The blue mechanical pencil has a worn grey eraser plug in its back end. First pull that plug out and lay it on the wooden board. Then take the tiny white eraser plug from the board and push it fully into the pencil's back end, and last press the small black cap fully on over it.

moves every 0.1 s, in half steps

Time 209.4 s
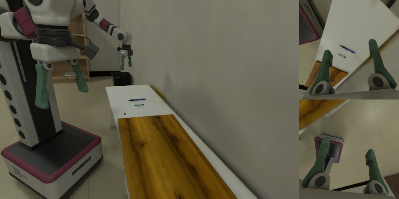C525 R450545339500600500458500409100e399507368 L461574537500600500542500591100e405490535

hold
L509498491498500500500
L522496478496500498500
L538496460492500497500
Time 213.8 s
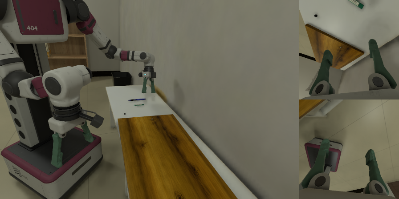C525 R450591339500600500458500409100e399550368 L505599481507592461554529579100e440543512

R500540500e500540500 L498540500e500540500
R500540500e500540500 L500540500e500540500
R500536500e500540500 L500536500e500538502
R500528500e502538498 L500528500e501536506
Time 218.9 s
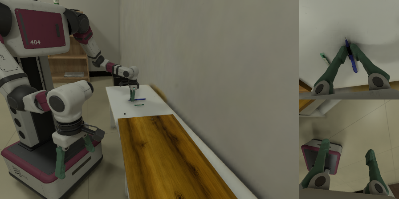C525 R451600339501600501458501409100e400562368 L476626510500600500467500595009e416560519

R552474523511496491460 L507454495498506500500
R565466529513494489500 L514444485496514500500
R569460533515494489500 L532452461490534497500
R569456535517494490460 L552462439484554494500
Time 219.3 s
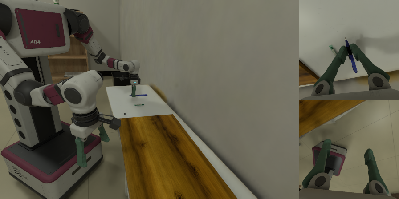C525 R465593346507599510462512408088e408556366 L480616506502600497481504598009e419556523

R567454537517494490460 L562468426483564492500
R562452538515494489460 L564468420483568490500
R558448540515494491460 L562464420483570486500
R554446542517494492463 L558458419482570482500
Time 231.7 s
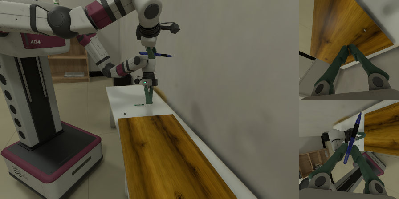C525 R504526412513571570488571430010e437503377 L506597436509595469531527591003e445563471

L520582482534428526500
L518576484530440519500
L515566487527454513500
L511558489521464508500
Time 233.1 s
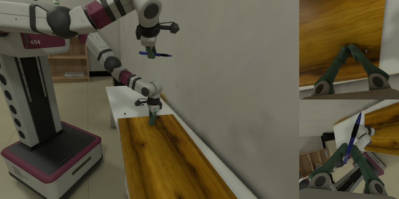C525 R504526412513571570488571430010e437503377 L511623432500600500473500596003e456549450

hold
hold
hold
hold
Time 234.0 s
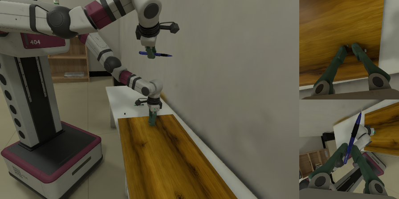C525 R504526411513571570488571430010e437503377 L511623432501600500473500596017e456549450

L499480512
L504476543
L505480567
L506494557
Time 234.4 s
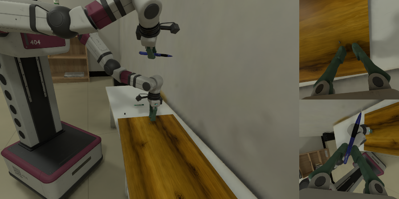C525 R504526411512571570488571430010e437503377 L512619440501600500474500596018e453555457

L504504537
L502504516
hold
hold
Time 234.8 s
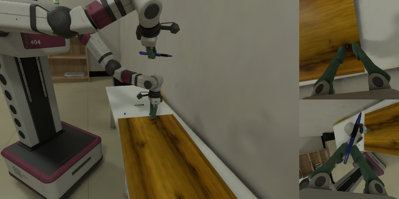C525 R504526412512571570488571430010e437503377 L512619445500600500473500596018e453555461

hold
L500504496500500500497
L501510492
L501514492
L501514494
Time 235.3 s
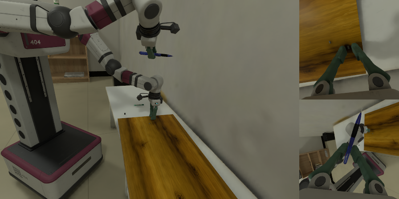C525 R504526412512571570488571430010e437503377 L512621444500600500473500596015e454554459

L500510498
L500508500
L500504500
hold
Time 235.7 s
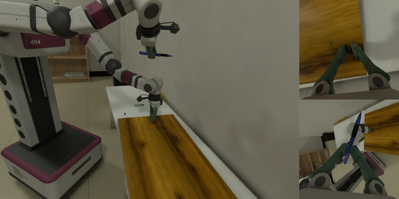C525 R504526412512571570488571430010e437503377 L512623444500600500474500596015e455554458

hold
L500502500500500500493
hold
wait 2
L500500500
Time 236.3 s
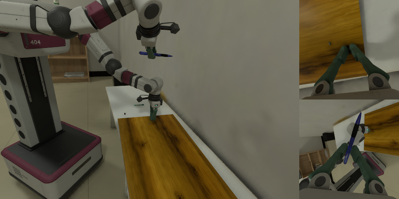C525 R504526411512571570488571430010e437503377 L512623444500600500474500596006e455554458

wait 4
L500500502
hold
L498502504
L497502508
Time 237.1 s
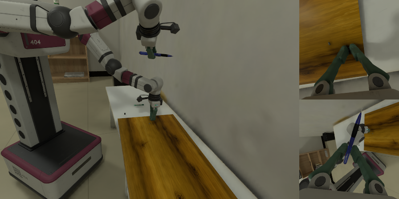C525 R504526412512571570488571430010e437503377 L512623444500600500474500596006e454554459

L497500510
L497500512
L497500514
L494502516
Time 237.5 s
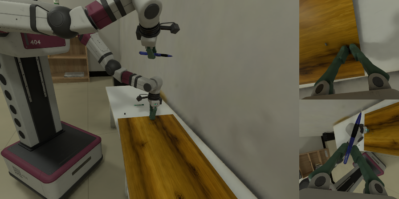C525 R504526412512571570488571430010e437503377 L512623447500600500473500596006e453555461

L494502516
L494502516
L497502514
L495502514
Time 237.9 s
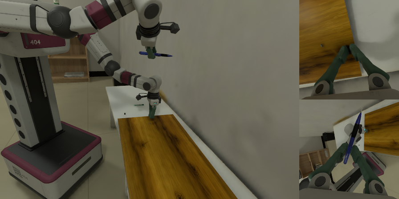C525 R504526412512571570488571430010e437503377 L511623450501600500474500596006e452557463

L497502514
L497504510
L499502506
hold
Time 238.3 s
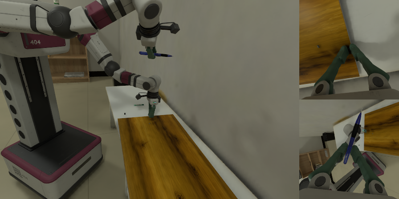C525 R504526412512571570488571430010e437503377 L510623452500600500474500596006e451558465

L500500500
hold
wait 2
L502500500
L504500500
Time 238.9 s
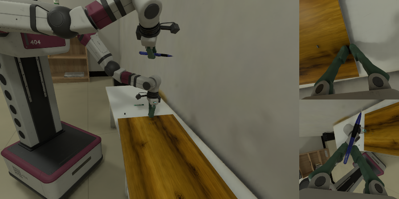C525 R504526412512571570488571430010e437503377 L510623452500600500474500596006e451558465

L506500503498500500500
L508500503496500500500
L506500503492500497500
L502500504490500497500
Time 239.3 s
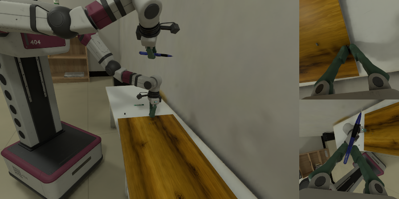C525 R504526411512571570488571430010e437503377 L512623452501600497474503596006e452558467

L500502504488500497500
L500502502486500497500
L500502502486500497500
L500502502484500496500
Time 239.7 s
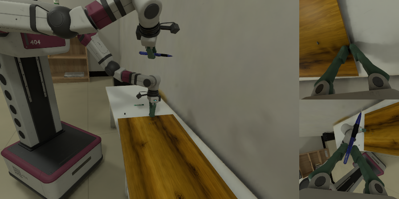C525 R504526411512571570488571430010e437503377 L512623453503599487474513596006e450560471

L500504502484500494500
L500502502484500494500
L500502502486500497500
L500502500490500499500
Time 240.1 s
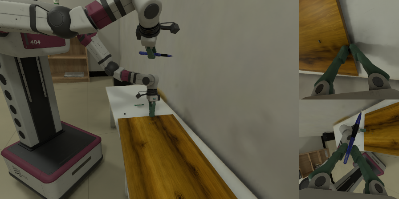C525 R504526412512571570488571430010e437503377 L512624453507597475475526593006e448561477

hold
L500502500
hold
hold
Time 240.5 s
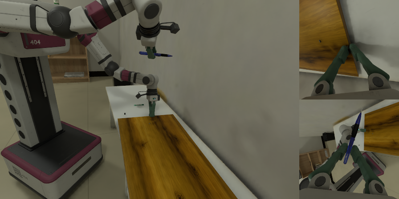C525 R504526412512571570488571430010e437503377 L512624453507596474474527593006e448561478

hold
L500502500496500498500
L500502500492500497500
L500502502490500497500
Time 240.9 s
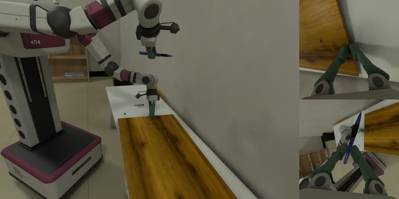C525 R504526412512571570488571430010e437503377 L512624453508595471475530592005e447562479

L500502502488500497500
L500502502488500497500
L500502500486500497500
L500502500486500497500
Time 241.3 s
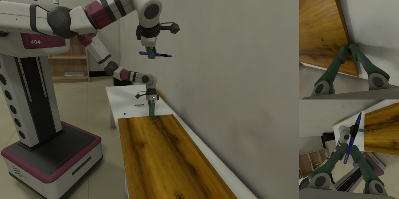C525 R504526412512571570488571430010e437503377 L512624453510592462476540588006e446562483

L500500500486500495500
L500500500488500497500
L500500500492500497500
hold
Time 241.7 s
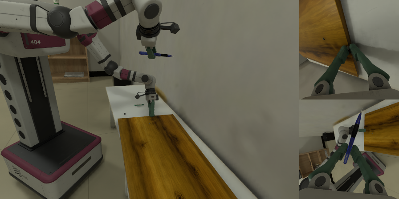C525 R504526412512571570488571430010e437503377 L512624453513588454477548585006e445563487

hold
hold
hold
L502502500
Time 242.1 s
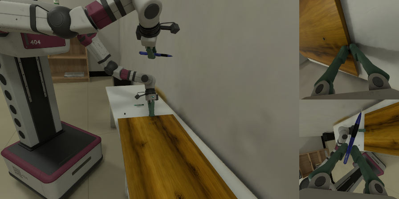C525 R504526412512571570488571430010e437503377 L512624453513588454477548585006e444563487

hold
hold
hold
L500500500500500500494
hold
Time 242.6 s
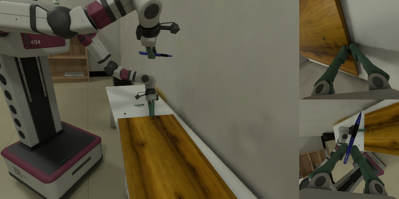C525 R504526412512571570488571430010e437503377 L512624453513588454477548585006e445563487

hold
hold
hold
hold
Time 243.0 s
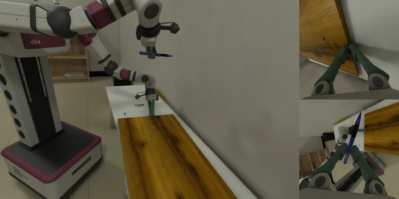C525 R504526412512571570488571430010e437503377 L512624453513588454477548585004e445563487

hold
hold
L500500500
L500496502
L498484504
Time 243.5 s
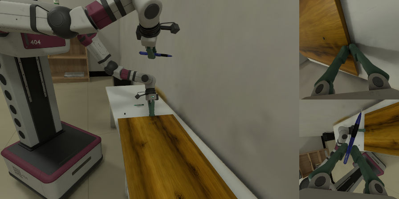C525 R504526412512571570488571430010e437503377 L512623453513588454477548585004e445563487

L498470504500504498500
L492454501497522486500
L488440497495542473500
L485434492494558463500
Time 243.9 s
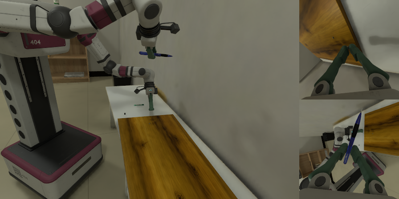C525 R504526412512571570488571430010e437503377 L510612453515585449503551586004e441563493

L481434490494568457500
L479434490495572453500
L479432490495574451500
L479434490495572449500
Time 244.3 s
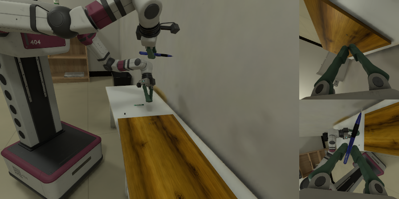C525 R504526412512571570488571430010e437503377 L506597451514578439563540566004e439561503

L479434492495570447500
L479434490495570445500
L481436488497570445500
L479438490497568445500
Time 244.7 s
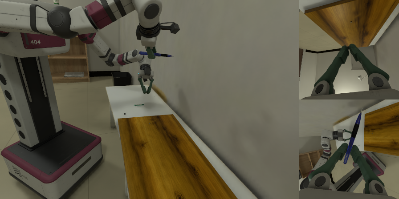C525 R504526412512571570488571430010e437503377 L501583449511571430598506521004e439555512

L479436488496566443500
L479436486496566443500
L479438486498564443500
L480438484498564441500
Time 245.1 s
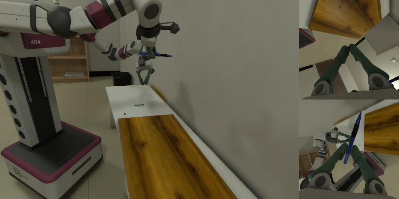C525 R504526412512571570488571430010e437503377 L496569446505566425589463473004e442548520

L478438482498564441500
L478440480498564441500
L478440478498562439500
L478440476498562439500
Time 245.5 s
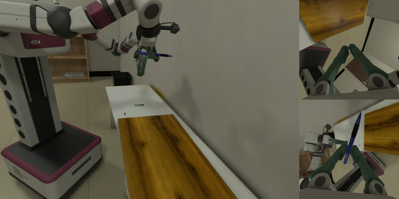C525 R504526412512571570488571430010e437503377 L491555441498565424541431440004e447540523

L477440472498562441500
L475440467498562441500
L476442463498562439500
L475442451498564439500
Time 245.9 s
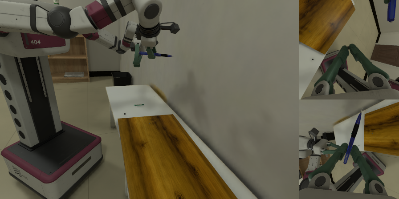C525 R504526412512571570488571430010e437503377 L486542434492566426475427437004e454535519

L472442437498564441500
L471442431498562441500
L473444431498558443500
L488458442498546458500
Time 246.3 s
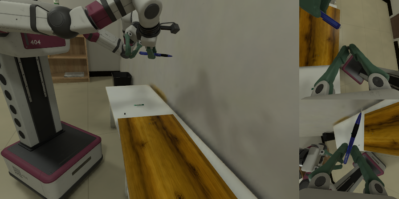C525 R504526411512571570488571430010e437503377 L480530419488570429423449463004e466538498

L506472460501530472500
L518486480499514486500
L519496492
L512500499
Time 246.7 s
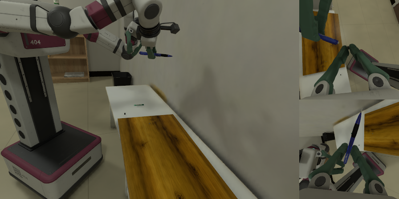C525 R504526412512571570488571430010e437503377 L483527415487571430415456471004e469537486

L504500500
hold
hold
L500498498503490510500
L500498498504478521500
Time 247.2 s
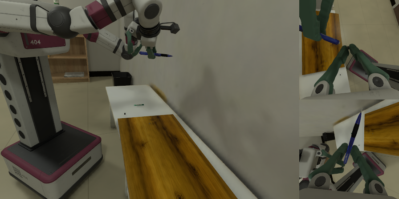C525 R504526412512571570488571430010e437503377 L483527415488571430418454468004e470537486

L498498496505466533500
L498498496508456543500
L499496494507452547500
L499496494507452547500
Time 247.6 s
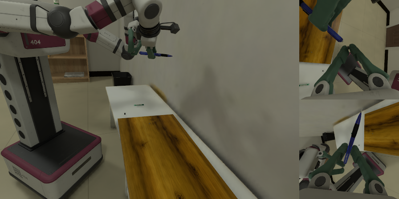C525 R504526412512571570488571430010e437503377 L483527414488571430449435443004e470537485

L500496496508456545500
L504498496506462537500
L511500495504476522500
L515500495503488510500
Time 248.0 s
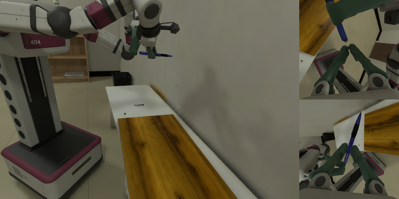C525 R504526412512571570488571430010e437503377 L484526413488571430485429431004e470537483

L512498497
L506498499
L502500500
hold
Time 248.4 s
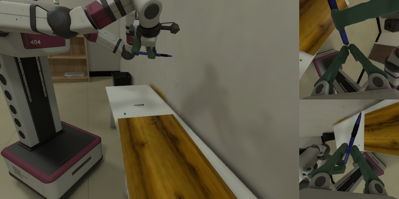C525 R504526412512571570488571430010e437503377 L486526412488571431487430430004e471536482

hold
L500500500
L502500498
hold
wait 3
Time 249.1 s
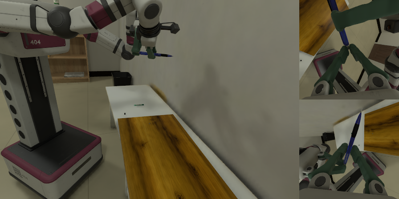C525 R504526412512571570488571430010e437503377 L487526412488571431487430430004e471536481

L502500500500500502500
L504500500
hold
hold
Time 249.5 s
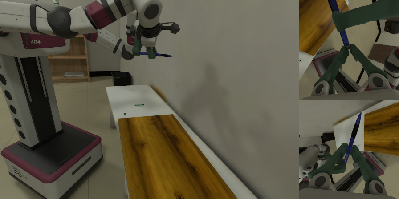C525 R504526412513571570488571430010e437503377 L487526412487571431488429430004e471536481

L498498500
L496498500
hold
hold
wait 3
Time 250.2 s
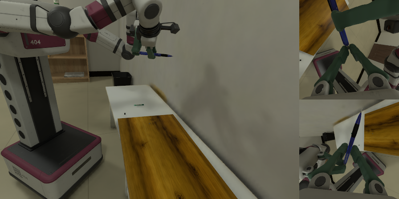C525 R504526412512571570488571430010e437503377 L487526412488571430488429430004e471536481

hold
L498502500
hold
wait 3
L500498498
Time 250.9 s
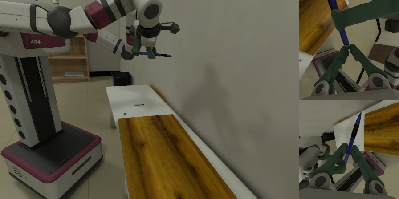C525 R504526412512571570488571430010e437503377 L486526412488571430488429430004e470537481

hold
L500500500
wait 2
L502500500
hold
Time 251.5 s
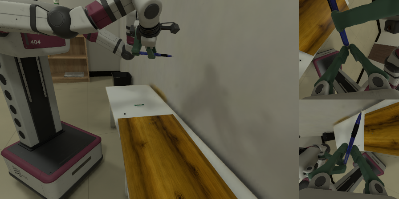C525 R504526412512571570488571430010e437503377 L487526412488571430488429430004e471537481

L504498500
hold
hold
L500498500
L498498502
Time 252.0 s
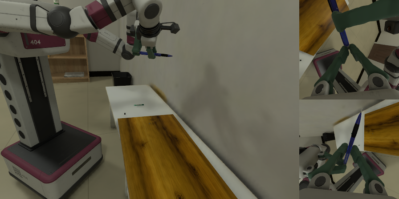C525 R504526412512571570488571430010e437503377 L487526412488571431488429430004e471536481

hold
hold
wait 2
L502500498
hold
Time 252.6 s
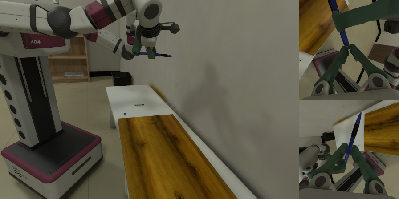C525 R504526412512571570488571430010e437503377 L487526412488571431488429430004e471536481

hold
hold
L500498500
L502498500
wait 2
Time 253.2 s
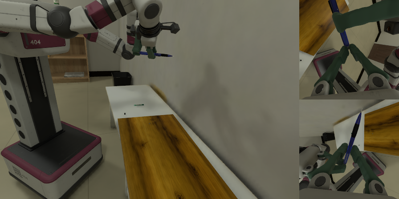C525 R504526411513571570488571430010e437503377 L487526412488571431488429430004e471536481

hold
hold
L500500500
hold
hold
L500498500500500500510
L500498500500500500507
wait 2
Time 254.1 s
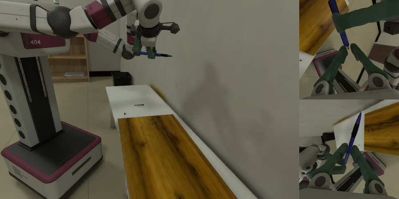C525 R504526412512571570488571430010e437503377 L487526412488571431488429430013e471536481

hold
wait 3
L496502500
L492502501
L488500501
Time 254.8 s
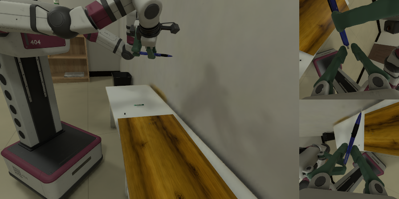C525 R504526412512571570488571430010e437503377 L487526412488571430488429430013e471536482

L486500503
L486502503
L492502501
L496500500
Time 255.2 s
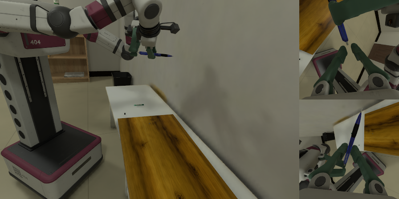C525 R504526412512571570488571430010e437503377 L484526413488571430488429430013e470537482

hold
hold
hold
L500500500500500500487
hold
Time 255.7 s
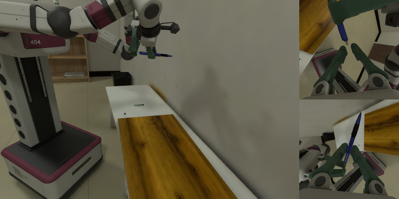C525 R504526412512571570488571430010e437503377 L484526413488571431488429430013e470537482

hold
hold
hold
hold
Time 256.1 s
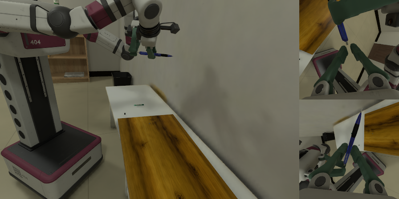C525 R504526412512571570488571430010e437503377 L484526413488571431488429430006e470537482

hold
hold
hold
hold
L502498500
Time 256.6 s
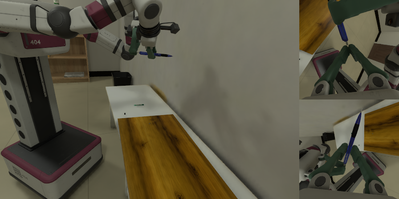C525 R504526412512571570488571430010e437503377 L484526413488571431488429430000e470537482

L504498498
L504500498
L504500498
hold
